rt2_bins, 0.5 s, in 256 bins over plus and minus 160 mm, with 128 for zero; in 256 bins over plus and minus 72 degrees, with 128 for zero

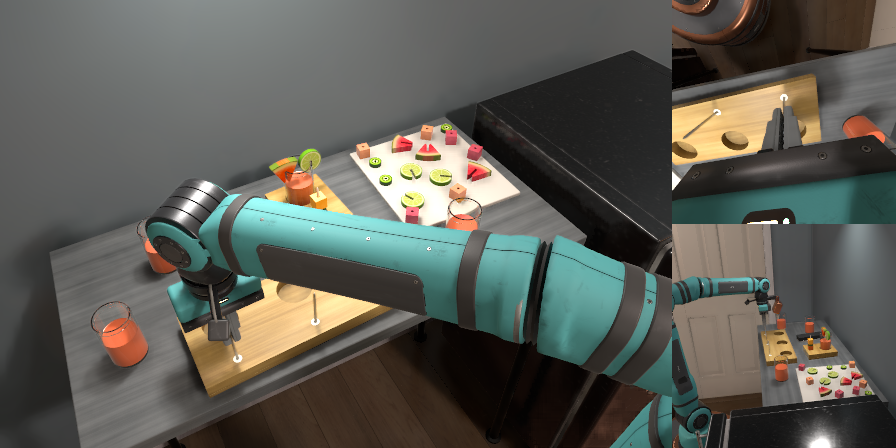R 395 375 975, 3 0 -100, -20 98 0, 3. Base. Camera -83 330 1625, 69 -18 -70, -29 -96 -5

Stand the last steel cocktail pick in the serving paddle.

0 128 128 126 128 128 128 255 128 128 128
